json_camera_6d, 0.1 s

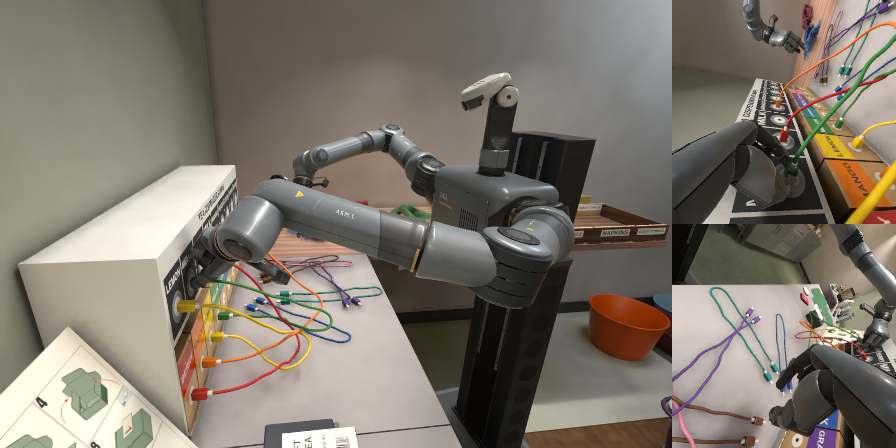R -128 19 1140, -38 87 31, 28 42 -86, 12, tips 17 26 124, 25 67 125, 6 43 74, -13 40 67. L -253 99 648, -68 68 28, 14 50 -86, 1, tips 19 -35 122, 25 -60 125, 6 -45 63, -14 -43 56. Base. Camera 567, 1 -94 -33
{"right": {"position": [-0.128, 0.019, 1.140], "rotation": [0.882, 0.243, 0.404, 0.278, 0.423, -0.862], "gripper": 0.012, "thumb": [0.017, 0.026, 0.124], "index": [0.025, 0.067, 0.125], "middle": [0.006, 0.043, 0.074], "ring": [-0.013, 0.040, 0.067]}, "left": {"position": [-0.253, 0.099, 0.648], "rotation": [0.722, 0.542, 0.429, 0.136, 0.497, -0.857], "gripper": 0.001, "thumb": [0.019, -0.035, 0.122], "index": [0.025, -0.060, 0.125], "middle": [0.006, -0.045, 0.063], "ring": [-0.014, -0.043, 0.056]}, "base": [0.000, 0.000, 0.000]}

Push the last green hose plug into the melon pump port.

{"right": {"position": [-0.133, 0.022, 1.141], "rotation": [0.884, 0.238, 0.402, 0.279, 0.422, -0.863], "gripper": 0.013, "thumb": [0.017, 0.026, 0.124], "index": [0.025, 0.067, 0.125], "middle": [0.006, 0.043, 0.075], "ring": [-0.013, 0.041, 0.067]}, "left": {"position": [-0.254, 0.099, 0.650], "rotation": [0.681, 0.528, 0.508, 0.251, 0.483, -0.839], "gripper": 0.000, "thumb": [0.019, -0.056, 0.114], "index": [0.023, -0.037, 0.114], "middle": [0.006, -0.045, 0.063], "ring": [-0.013, -0.043, 0.056]}, "base": [0.000, 0.000, -0.001]}
